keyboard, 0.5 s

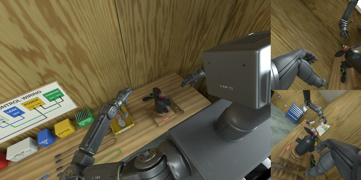R 302 758 628, -36 93 -9, -90 -37 -21, 60, tips 12 3 105, 20 76 105, 5 76 105, -8 34 55, -18 33 50. L -101 644 473, 24 85 47, -38 53 -76, 60, tips 12 -3 105, 18 -75 105, 3 -75 105, -11 -76 102, -23 -74 92. Base. Camera 976, -8 77 63, 99 10 0

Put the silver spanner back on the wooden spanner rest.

R> d1 x1 L> s1 x1
